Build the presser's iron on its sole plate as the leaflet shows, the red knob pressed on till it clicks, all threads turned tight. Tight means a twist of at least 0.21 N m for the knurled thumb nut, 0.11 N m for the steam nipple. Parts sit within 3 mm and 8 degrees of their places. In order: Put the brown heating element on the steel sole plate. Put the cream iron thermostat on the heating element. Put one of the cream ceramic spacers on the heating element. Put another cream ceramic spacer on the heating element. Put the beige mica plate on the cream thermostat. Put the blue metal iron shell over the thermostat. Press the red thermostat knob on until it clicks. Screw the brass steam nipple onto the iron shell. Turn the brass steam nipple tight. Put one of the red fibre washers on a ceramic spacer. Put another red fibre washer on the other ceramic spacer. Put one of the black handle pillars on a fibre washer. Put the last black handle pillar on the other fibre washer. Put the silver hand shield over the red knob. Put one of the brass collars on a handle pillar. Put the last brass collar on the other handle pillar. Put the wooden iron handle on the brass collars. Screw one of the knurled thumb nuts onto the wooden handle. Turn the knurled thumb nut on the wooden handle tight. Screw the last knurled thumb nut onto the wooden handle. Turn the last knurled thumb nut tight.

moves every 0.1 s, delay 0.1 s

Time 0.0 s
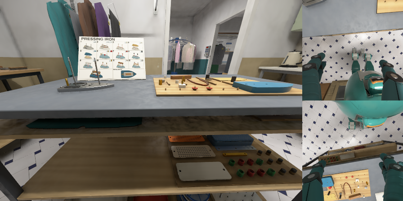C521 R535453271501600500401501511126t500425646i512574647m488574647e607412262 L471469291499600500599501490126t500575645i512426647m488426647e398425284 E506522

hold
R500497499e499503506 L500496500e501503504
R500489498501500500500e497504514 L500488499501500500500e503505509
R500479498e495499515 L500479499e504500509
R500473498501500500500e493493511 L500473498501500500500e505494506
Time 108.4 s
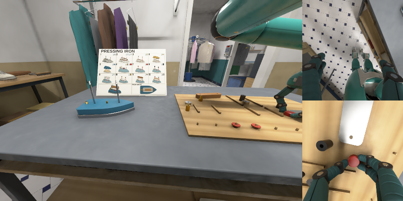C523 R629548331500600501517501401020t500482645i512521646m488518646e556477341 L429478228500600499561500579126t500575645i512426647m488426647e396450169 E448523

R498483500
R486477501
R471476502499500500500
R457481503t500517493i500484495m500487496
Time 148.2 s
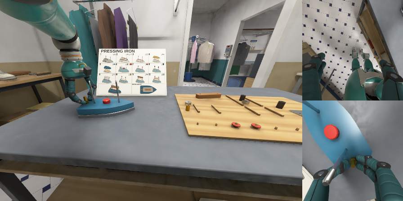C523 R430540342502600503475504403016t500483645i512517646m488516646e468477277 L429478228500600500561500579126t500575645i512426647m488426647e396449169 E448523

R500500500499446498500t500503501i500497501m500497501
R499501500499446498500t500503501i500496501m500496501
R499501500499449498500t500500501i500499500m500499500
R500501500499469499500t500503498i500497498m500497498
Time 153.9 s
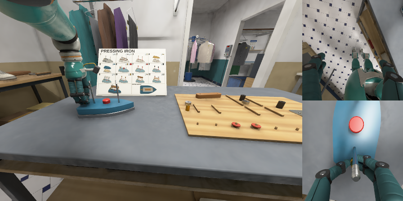C523 R430541342502600503510503401009t500487645i512514646m488513646e468477277 L429478228500600499561500579126t500575645i512426647m488426647e396449169 E448523

R500500499501554501500i500496499
R500500499501554501500t500507497i500497499m500496498
R500500499501550502500t500505498i500498499m500498499
R500500499501532501500t500502500i500499500m500499500
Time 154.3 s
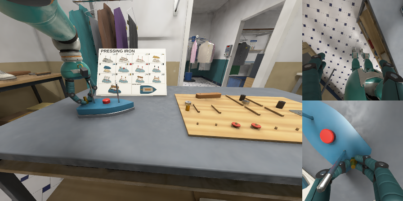C523 R431541342503600503435504424009t500487645i512513646m488512646e468477277 L429478229500600499561500579126t500575645i512426647m488426647e396449169 E448523

R499499499500508500500t500499500i500501500m500501500
R499499500499479500500t500498500i500502500m500502500
R499500500499457499500t500497499i500504500m500504500
R499500500499448498500t500497499i500504500m500504500
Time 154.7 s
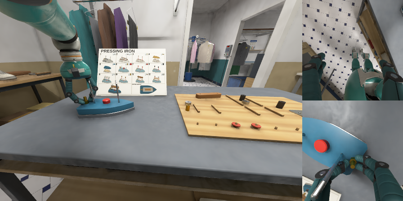C523 R431540342502600503431504428013t500484646i512514646m488513646e468478276 L429478228500600499561500579126t500575645i512426647m488426647e396449169 E448523

R499500500499446498500t500499500i500502500m500502500e500497501
R500500501499446499500m500501500
R500499501499446499500t500504500i500497500m500497500
R499500500499446498500t500505500i500496501m500496501
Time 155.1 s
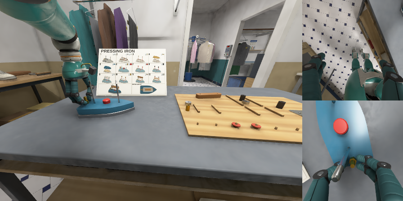C523 R430541342502600503504503400017t500482646i512517646m488516646e468477276 L429478228500600500561500579126t500575645i512426647m488426647e396449169 E448523

R499500500499449498500
R499501500499468499500t500502499i500500499m500500499
R500501500500493500500t500505498i500497498m500498498
R501501500501521501500t500506497i500495497m500497498
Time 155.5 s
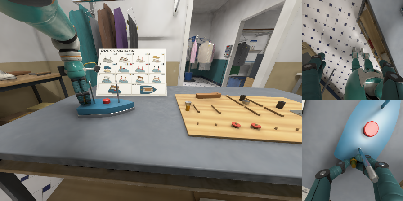C523 R430541342502600503558501419011t500486645i512515647m488513646e468477277 L429478228500600499561500579126t500575645i512426647m488426647e396449169 E448523

R501500500501543501500
R501500500501553501500t500506497i500495498m500496498
R501500500501554502500t500507497i500495498m500496498
R501500499501554502500t500508496i500494498m500495498
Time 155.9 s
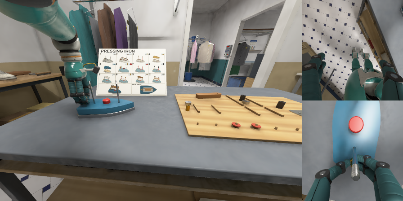C523 R430541342502600504500504400009t500487645i512514646m488512645e468478277 L429478229500600499561500579126t500575645i512426647m488426647e396449169 E448523

R501500499501554502500t500509497i500493498
R501500499501554502500m500495499
R500499498501550501500t500507498i500496499m500496499
R500499498501531501500t500502499i500499500m500499500
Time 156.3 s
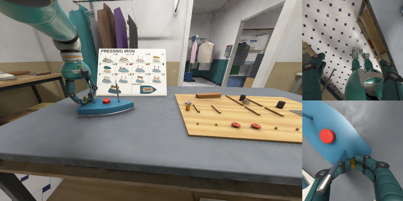C523 R431541342502600503428504431009t500487645i512513646m488512645e468478276 L429478228500600499561500579126t500575645i512426647m488426647e396449169 E448523

R499499499500507500500t500499500i500501500m500501500
R499499499499479499500t500498500i500503500m500502500
R499499500499457499500t500498499m500503499
R499500501499448499500e499497500
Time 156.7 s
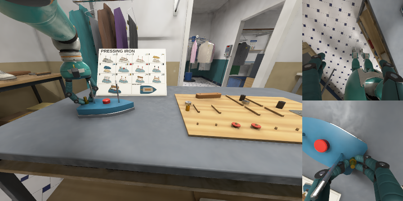C523 R431541342503600503425504434012t500484646i512514646m488513646e468478276 L429478228500600499561500579126t500575645i512426647m488426647e396449169 E448523

R499500501499446498500t500501499i500499500m500501500
R499500500499446498500
R499499500499446498500t500502501i500498501m500500502
R500500500499446498500t500503501i500497501m500498501
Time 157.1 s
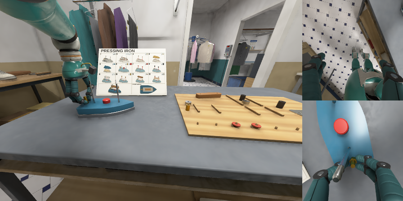C523 R430540342502600503494504400014t500484645i512515646m488515645e468477276 L429478229500600499561500579126t500575645i512426647m488426647e396449169 E448523

R500500500499450499500t500499501i500501501m500502501
R499501500499469499500t500502498i500498498m500499499
R499501500500493500500t500506496i500495497m500496498
R500501500500521501500t500507497i500494498m500495498
